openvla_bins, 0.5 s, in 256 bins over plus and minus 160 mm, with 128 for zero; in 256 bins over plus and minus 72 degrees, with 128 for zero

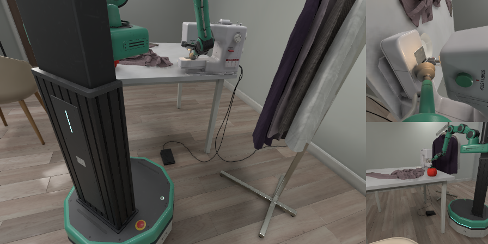R 60 -401 1155, -17 -10 98, 9 -99 -9, 40. Camera 1119, 7 -84 -54

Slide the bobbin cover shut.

127 128 129 128 128 128 255
